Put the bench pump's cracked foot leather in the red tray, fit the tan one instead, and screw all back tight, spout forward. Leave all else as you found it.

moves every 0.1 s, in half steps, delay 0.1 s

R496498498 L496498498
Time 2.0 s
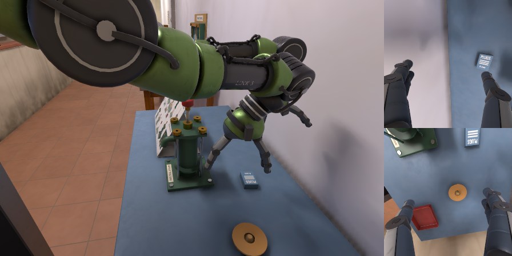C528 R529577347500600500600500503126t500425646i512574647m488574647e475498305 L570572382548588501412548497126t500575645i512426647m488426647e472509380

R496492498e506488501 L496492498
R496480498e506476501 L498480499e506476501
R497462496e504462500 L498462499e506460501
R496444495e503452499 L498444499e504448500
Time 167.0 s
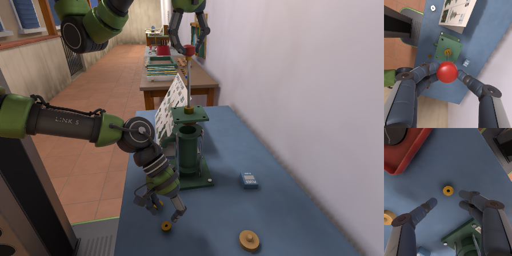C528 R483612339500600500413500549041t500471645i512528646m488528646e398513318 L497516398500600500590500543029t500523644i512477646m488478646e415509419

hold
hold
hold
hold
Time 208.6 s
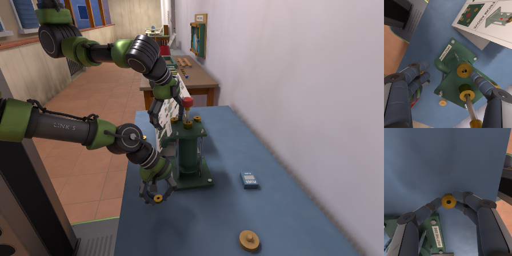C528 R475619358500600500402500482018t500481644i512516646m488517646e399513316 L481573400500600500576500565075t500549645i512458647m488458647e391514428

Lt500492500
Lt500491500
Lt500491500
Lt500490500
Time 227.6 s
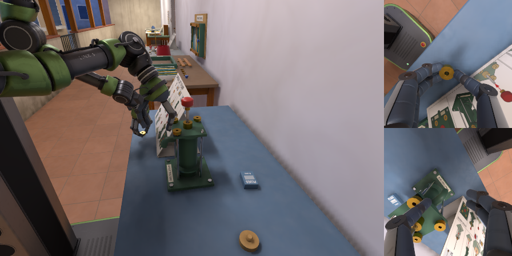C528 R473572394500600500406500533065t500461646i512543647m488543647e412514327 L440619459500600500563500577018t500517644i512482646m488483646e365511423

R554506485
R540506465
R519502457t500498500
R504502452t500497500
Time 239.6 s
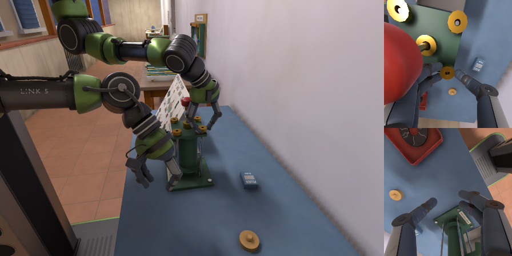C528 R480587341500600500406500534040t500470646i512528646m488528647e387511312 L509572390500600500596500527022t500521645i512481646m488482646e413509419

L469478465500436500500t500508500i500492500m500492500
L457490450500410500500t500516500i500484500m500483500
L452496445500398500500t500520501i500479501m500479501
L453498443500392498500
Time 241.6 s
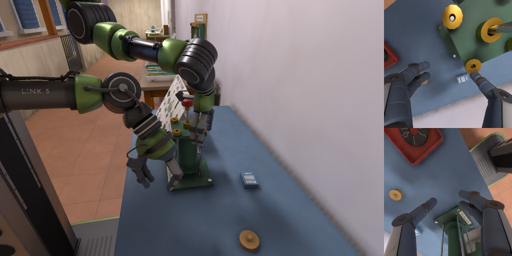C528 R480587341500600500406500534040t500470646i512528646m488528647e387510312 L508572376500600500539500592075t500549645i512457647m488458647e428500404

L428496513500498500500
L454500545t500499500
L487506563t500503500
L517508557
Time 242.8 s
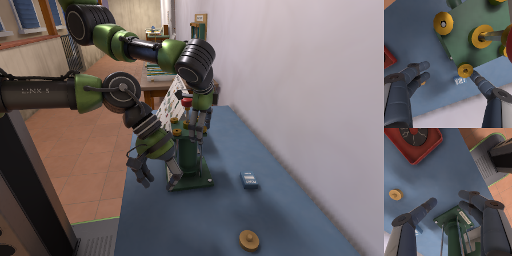C528 R480587341500600500406500534040t500470646i512528646m488528647e387511312 L509573381500600500538500593076t500551646i512457647m488458647e428501407

L459488444t500489500
L458490458t500488500
L468492479
Lt500500499
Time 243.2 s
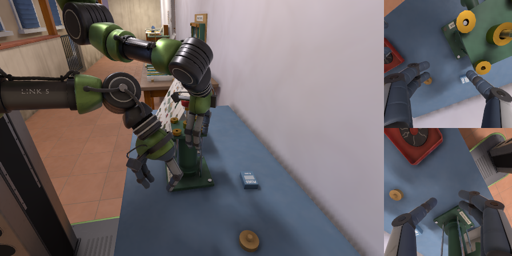C528 R480587341500600500406500534040t500470646i512528646m488528647e387510312 L505572373500600500539500592068t500542646i512457647m488458647e427501404

L496498499t500503500
Lt500504500
hold
L493498503
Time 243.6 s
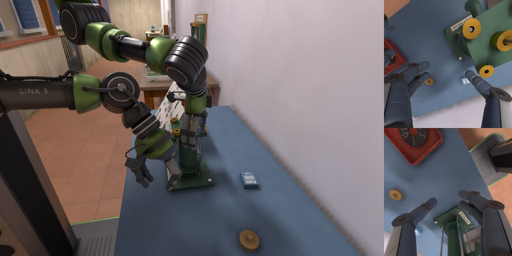C528 R480587341500600500406500534040t500470646i512528646m488528647e387511312 L504572372500600500538500592069t500543645i512457647m488458647e427501403

L474498517
L456500536
L466504554
L488508565
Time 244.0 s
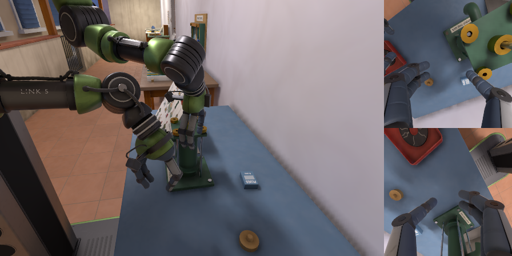C528 R480587341500600500406500534040t500470646i512528646m488528647e387510312 L501572374500600500538500592070t500544645i512457647m488458647e424503406

L517508557
L533508540
L541504519
L547500502
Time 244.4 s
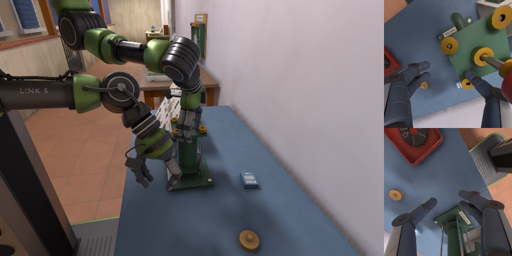C528 R479586341500600500406500534040t500470646i512528646m488528647e387511312 L501573383500600500538500593067t500541645i512457647m488458647e421505410

L544498483t500501501
L535498471
L519496459t500495500
L502494451t500493500
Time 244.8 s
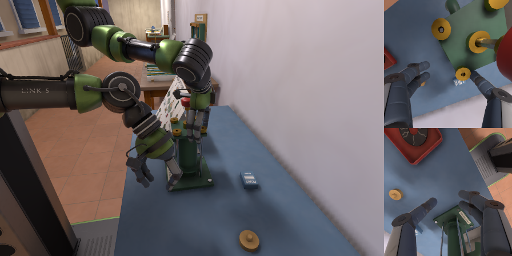C528 R480587342500600500406500534040t500470646i512528646m488528647e387511312 L508573383500600500537500593076t500550646i512457647m488458647e427502408

L479490446t500491500
L456488448t500489500
L435490476t500488500
L428496514t500491500
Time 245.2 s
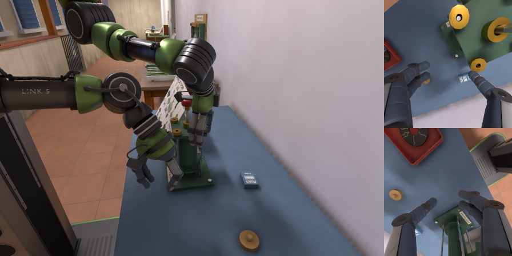C528 R480587341500600500406500534040t500470646i512528646m488528647e387510312 L508572375501600500539500592072t500547646i512457647m488458647e428500404

L456500544t500499500
L487506561t500504500
L517508555
L533508540
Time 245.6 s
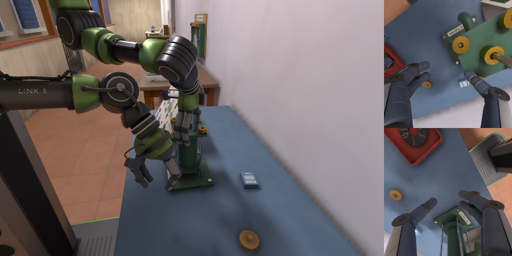C528 R479586341500600500406500534040t500470646i512528646m488528647e387511312 L499572379500600500538500592067t500541646i512457647m488458647e420505409

L541504519t500503500
L547500502t500504500
L544498483t500502500
L535496471
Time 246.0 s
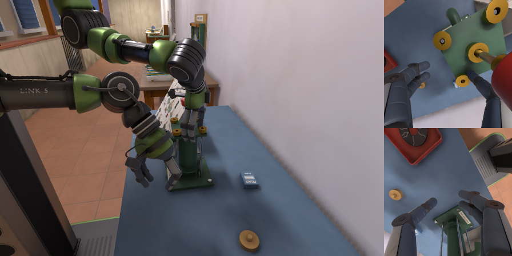C528 R479586342500600500406500534040t500470646i512528646m488528647e387511312 L504573384500600500537500593073t500547645i512457647m488458647e424504410

L519496459t500496500
L502494451t500494500
L479490446t500492500
L456488448t500489500
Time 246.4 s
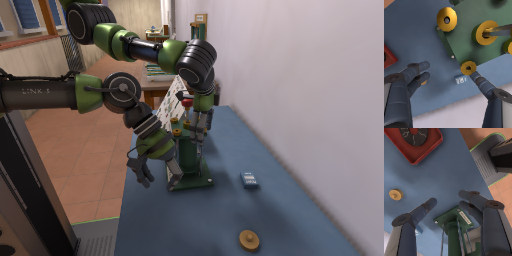C528 R480587341500600500406500534040t500470646i512528646m488528647e387511312 L509573379500600500538500593077t500551645i512457647m488458647e429500406

L434490476t500488500
L428496514
L454500545t500499500
L487506563t500503500
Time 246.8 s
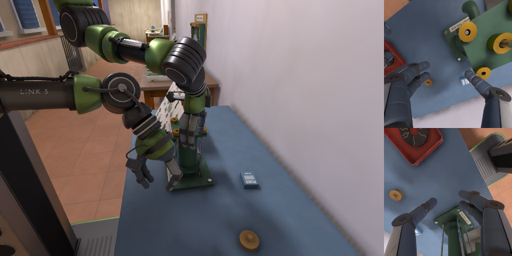C528 R480586341500600500406500534040t500470646i512528646m488528647e387510312 L501572374500600500539500592066t500540645i512457647m488458647e423503406

L517508557t500504500
L533508540
L541504519
L544500503t500503501
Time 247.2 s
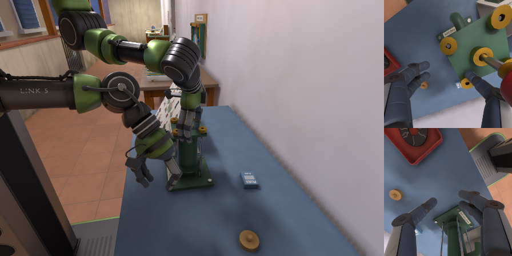C528 R480586341500600500406500534040t500470646i512528646m488528647e387511312 L501573383500600500538500593067t500542645i512457647m488458647e421505410

L536498493
hold
Lt500497500
Lt500496500
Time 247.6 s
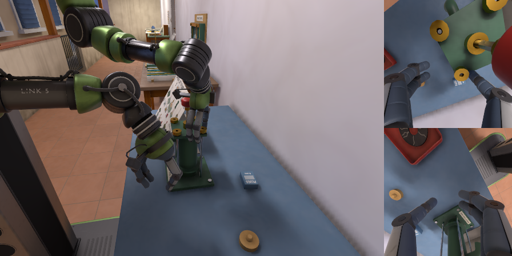C528 R480587341500600500406500534040t500470646i512528646m488528647e387511312 L507574384500600500538500593073t500548646i512457647m488458647e426503409

Lt500495500
Lt500494500
L499498496
L505498485t500493500
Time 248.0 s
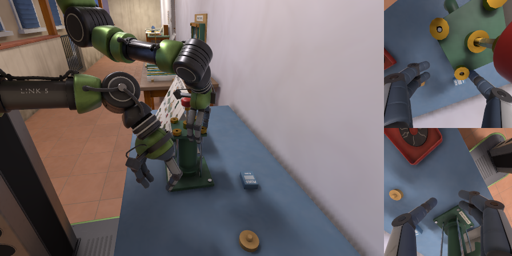C528 R480586341500600500406500534040t500470646i512528646m488528647e387511312 L507574384500600500538500593073t500547646i512457647m488458647e426502409

L512496472t500493499
L511496459
L498494451t500491499
L477490444
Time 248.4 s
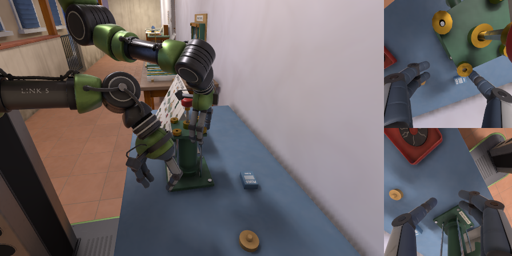C528 R480587342500600500406500534040t500470646i512528646m488528647e387511312 L509574381500600500538500592075t500549645i512457647m488458647e429500406

L454488447t500489500
L434490476t500490500
L432496512t500499500
L455502548t500504501
